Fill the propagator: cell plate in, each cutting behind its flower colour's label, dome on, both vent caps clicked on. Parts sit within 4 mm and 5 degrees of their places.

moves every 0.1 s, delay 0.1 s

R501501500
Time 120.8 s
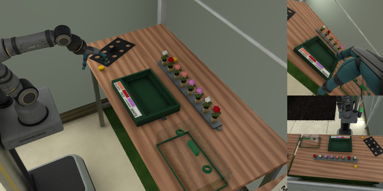C544 R447694501500600500590500544081t513490603i518589604m503590605e350664469

B504498500
B513491500
B526483500
B537475500
B546470499
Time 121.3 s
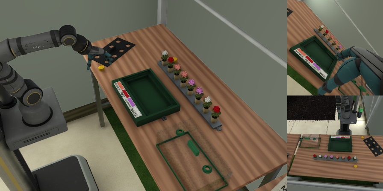C544 R455694500500600500590500544081t513490603i518589604m503590605e356664468

B550467499
B550467499
B546470500
B538475500
B527482500
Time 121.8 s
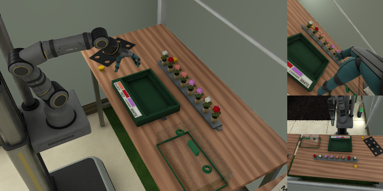C544 R488695495500600500590500544081t513490603i518589604m503590605e390664464

B515490500
hold
hold
hold
R501502500
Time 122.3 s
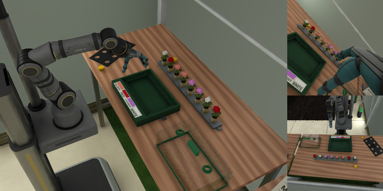C544 R491694495500600500590500544081t513490603i518589604m503590605e395664464

hold
hold
R500502502500499500500
R498505510500496499500t500506501i500494501m500494500
R494510521500492498500t500511501i500489501m500488500
R490517535500486496500t500512501i500488501m500488500
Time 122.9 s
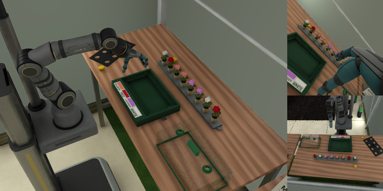C544 R491695496500600500589500545081t513491604i518587605m503588605e395664463

R486522547501481494500t500512500i500489500m500488500
R483526556501477494500t500511500i500489500m500488500
R481528561501475493500t500512500i500490500m500488500
R480528563501474493500t500512500i500489500m500489500
R480529564501474493500t500508499i500496499m500498499
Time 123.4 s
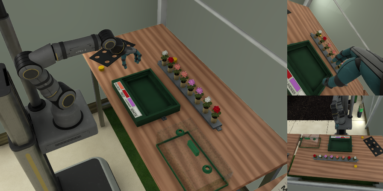C544 R486703515508600501573493568042t513512605i518567606m503566605e395665460

R480529564501474493500t500499500i500498500m500498500
R480530564502474493500t500502500i500498500m500497500
R480530564502474493500t501509499i500492499m500496500
R481529564502474493500t500501500i500498500m500498500
R481529564501474493500t500507499i500495499m500497499
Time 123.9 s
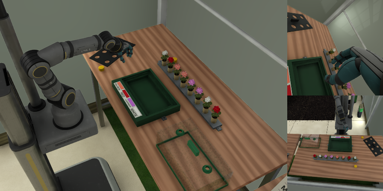C544 R479713538516599506548487587030t513518604i518560605m504561605e402663461

R481529564501474492500t499497500i500502500m500500501
R481529563501474492500t500498500m500501500
R481530563501474493500
R481531563501474493500
R481530563501474493500
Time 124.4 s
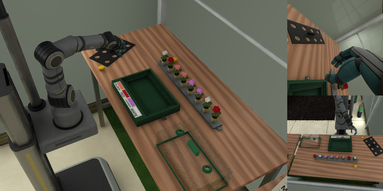C544 R471724563521597513513483598029t513519604i518560605m503561605e413661473

R482527564502474491500e483506584
R482526565503474491500e478515586
R483526565503474491500e482523581
R482527565503474492500e491529572
R482529564503473493500e499533565
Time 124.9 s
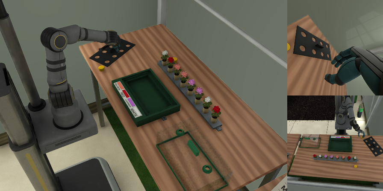C544 R463735591525594523474484595030t513518604i518560605m503561605e409666509

R481530564502473493500
R481531563502473493500
R482531563502474493500
R482530562502474493500
R482528560501475494500
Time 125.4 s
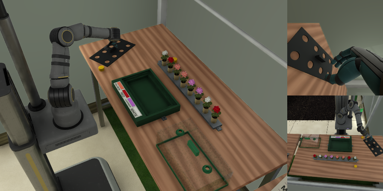C544 R457745613525591532444486582030t513518604i518560605m503561605e411677527

R484525553501478495500
R487521544501481496500
R492515531501486496500
R495512520501490497500
R497514513501494498500
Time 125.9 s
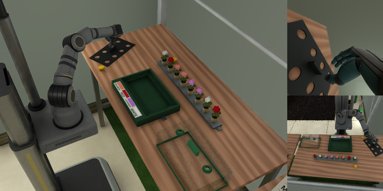C544 R451754634521590539422491562030t513518604i518560605m503561605e418696540

R498518509e504518507
R499515505
R500510502
hold
hold
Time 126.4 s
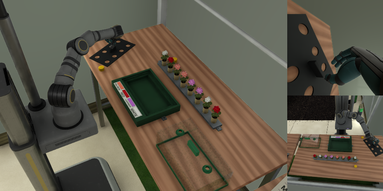C544 R450760638520589541419492558030t513518604i518560605m503561605e420702542

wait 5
R501501499
hold
hold
R500510498t500504500i500496500m500496500
R499518498
R499526498t500504500m500496500
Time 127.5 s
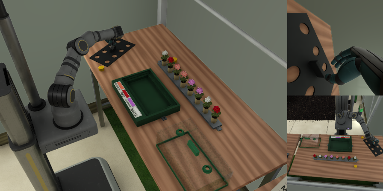C544 R450762638520589541419492558024t513521604i518557605m504558605e420703543

R500527499t500503500i500496500m500496500
R500523500t500503500m500496500
R501518500t500503500i500496500m500496500
Rt500503500i500496500m500496500
R500506499t500503500i500496500m500496500
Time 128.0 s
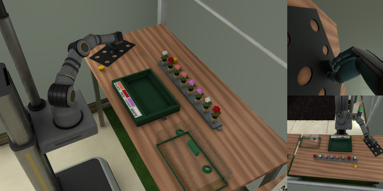C544 R450770638520589541419492558016t513525604i518553605m504553605e421706543

Rt500503500i500496500m500495500
Rt499503500i500496500m500495500
Rt500504500i500496500m500495500
Rt500499500i500496500m499500500
Rt500501500i500499500m500499500
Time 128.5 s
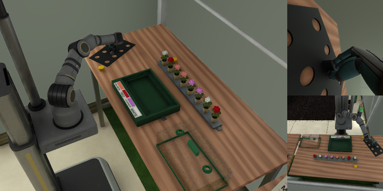C544 R449770638520589541419492558008t513527605i518547606m503548606e421706544

Rt500506499i500498499m500498499
Rt501511497i500495498m501496499
Rt501513496i499493497m500495498
R501499499
R502491498t501513496i499492497m500494497
R503482497
R505480495500502500500m501495498
R507482492500505500500
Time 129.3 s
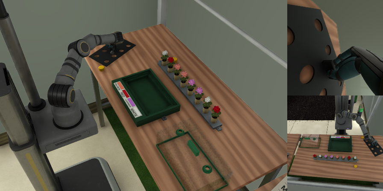C544 R450769637520589541419492558005t513529604i517547605m503547605e421705543

R513485486500509500500e490479493
R519483479500513500500e488473491
R528480471500518500500
R533476465500522500500
R538474460500525500500
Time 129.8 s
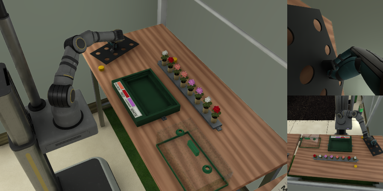C544 R455761632525589538427492567005t513529605i517547605m504547606e418697540

R539472458500526500500
R541472457500526500500
R541472457500526500500e490472478
R541472457500526500500e490476479
R540472458500527500500e490479481
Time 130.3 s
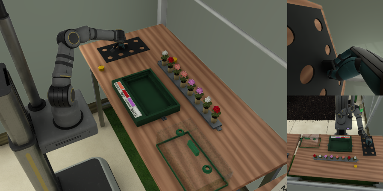C544 R472750614538589527456492590005t513529605i517547605m504547606e413681530

R541472458500527500500e492481481
R541472458500527500500e493483483
R542472458500526500500e493487486
R541472458500526500500
R541473459500526500500
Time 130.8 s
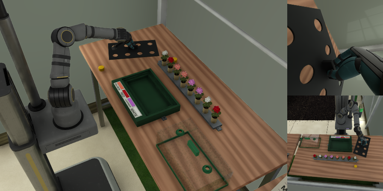C544 R488739598544589512490491599005t513529605i517547605m504547606e410675524

R539475459500527500500
R536480460500527500500
R531484462500526500500
R526490463500525500500e488507508
R522495463499524500500
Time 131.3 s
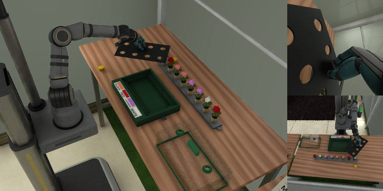C544 R501730583546589498522491597005t513529605i517547605m504547606e409674523

R519503457499524500500
R517510451500525500500
R514518446500525500500
R510524444500526499500e485511511
R505531445499526500500
